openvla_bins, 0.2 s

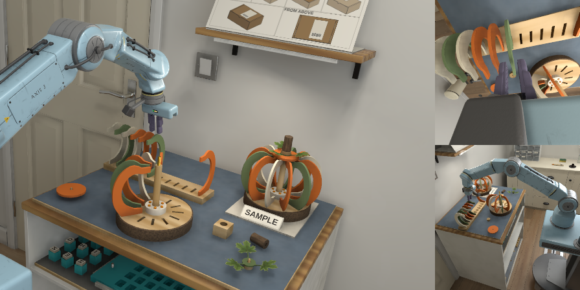R -195 -53 1305, -4 88 48, 88 26 -40, 16. Base. Camera 610, 12 -93 -34

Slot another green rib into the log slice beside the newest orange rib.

128 137 131 128 128 128 57 128 128 128
